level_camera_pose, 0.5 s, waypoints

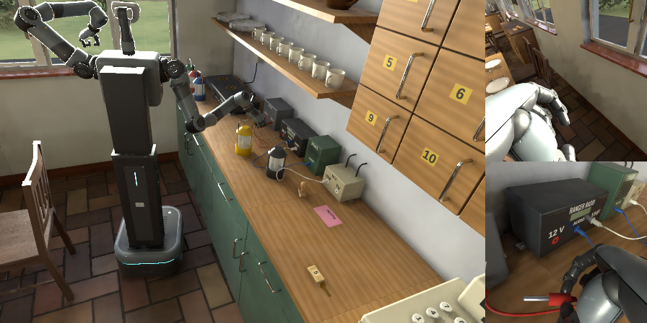R 176 920 1737, 19 91 36, 73 12 -68, 2, tips 16 32 108, 25 56 109, 6 45 64, -14 43 56. L -837 548 1884, 1 91 41, 99 -7 14, 13, tips 17 -26 107, 26 -67 109, 6 -44 75, -13 -40 67. Base. Camera 1892, 4 57 82, 100 -7 0
R544730684519591536573512432002t500500500i500500500m500500500r500500500 L291637721501591541599493514013t500500500i500500500m500500500r500500500 B500500500

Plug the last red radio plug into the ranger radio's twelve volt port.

R557737671535591521524513404000t502506498i500495497r500499500 Lt500501501i500499500m500500501r500499500
